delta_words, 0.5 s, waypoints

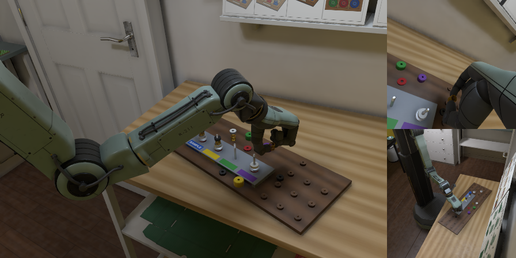R 138 572 699, 1 100 0, 87 -1 49, 3, tips 22 39 128, 24 70 131, 8 53 78, -13 50 70. Base. Camera 1473, -7 57 82, 99 12 0

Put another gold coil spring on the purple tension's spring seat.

R left 44 down 1 away 12 tipleft 1 close 3t500504499i501496498m500500500r500500500 B500500500
